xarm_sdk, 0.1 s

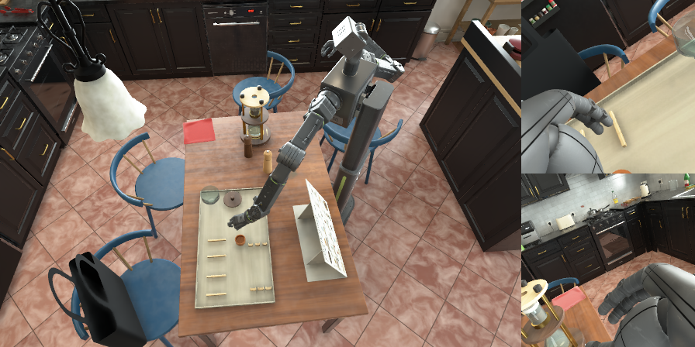R 300 -341 449, 8 86 -50, 100 -9 0, 27, tips 13 20 105, 18 59 106, 3 59 106, -11 60 102, -23 61 92. L 194 707 145, 9 -11 -99, -75 -66 0, 67, tips 12 1 105, 20 -79 106, 5 -79 105, -8 -34 56, -18 -33 50. Base. Camera -268 1220 1516, 32 -49 -81, -84 -55 0
right.set_servo_cartesian([299.6, -341.0, 448.7, 179.8, -59.8, 85.1])
right.set_gripper_position(286)
right.move_thumb(12.6, 19.5, 104.6)
right.move_index(17.7, 59.1, 105.7)
right.move_middle(3.0, 59.3, 105.8)
right.move_ring(-10.6, 59.8, 102.5)
right.move_little(-23.1, 60.9, 92.2)
left.set_servo_cartesian([194.3, 707.0, 144.6, 179.8, -8.2, -48.5])
left.set_gripper_position(706)
left.move_thumb(12.4, 0.5, 104.6)
left.move_index(19.8, -78.9, 105.6)
left.move_middle(5.1, -79.1, 105.3)
left.move_ring(-8.1, -33.9, 55.6)
left.move_little(-17.9, -33.1, 50.3)
base.move(0.0, 0.0, 0.0)

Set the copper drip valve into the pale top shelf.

right.set_servo_cartesian([299.8, -340.8, 448.6, 180.0, -59.8, 85.0])
right.move_thumb(12.5, 19.5, 104.6)
right.move_ring(-10.6, 59.0, 102.4)
left.set_servo_cartesian([175.2, 739.2, 101.5, 179.9, -2.4, -45.8])
left.move_thumb(12.5, 0.4, 104.6)
left.move_index(19.8, -79.1, 105.5)
left.move_middle(5.1, -79.3, 105.3)
left.move_ring(-8.1, -33.9, 55.7)
left.move_little(-17.7, -33.2, 50.3)
base.move(-0.1, 0.1, 0.0)
